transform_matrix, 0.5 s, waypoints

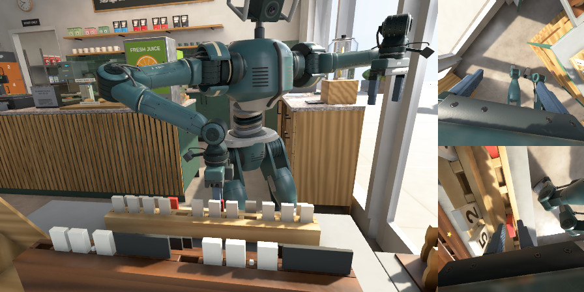R 295 -316 59, 0 0 -100, -83 55 0, 26. L 373 238 307, 0 0 -100, 0 -100 0, 110. Base. Camera 839 -545 414, -87 38 -30, 42 91 -5
right matrix: -0.552 -0.834 -0.001 0.295 -0.834 0.552 -0.004 -0.316 0.004 -0.002 -1.000 0.059; gripper: 0.026
left matrix: 1.000 0.000 0.000 0.373 0.000 -1.000 0.000 0.238 0.000 0.000 -1.000 0.307; gripper: 0.110
base: 0.000 0.000 0.000

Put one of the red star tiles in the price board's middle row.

right matrix: -0.553 -0.833 0.001 0.295 -0.833 0.553 -0.005 -0.316 0.003 -0.003 -1.000 0.057; gripper: 0.000
